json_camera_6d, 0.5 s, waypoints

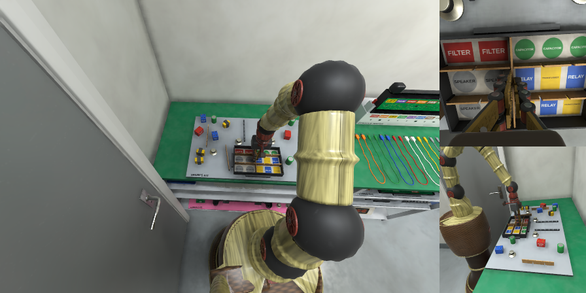R 201 61 957, 0 54 84, 100 4 -3, 2. Base. Camera 1736, 0 -54 -84
{"arm": {"position": [0.201, 0.061, 0.957], "rotation": [0.052, -0.842, 0.536, 0.999, 0.043, -0.030], "gripper": 0.002}, "base": [0.000, 0.000, 0.000]}

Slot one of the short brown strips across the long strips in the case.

{"arm": {"position": [0.201, 0.060, 0.957], "rotation": [0.052, -0.842, 0.537, 0.999, 0.042, -0.031], "gripper": 0.014}, "base": [0.000, 0.000, 0.000]}
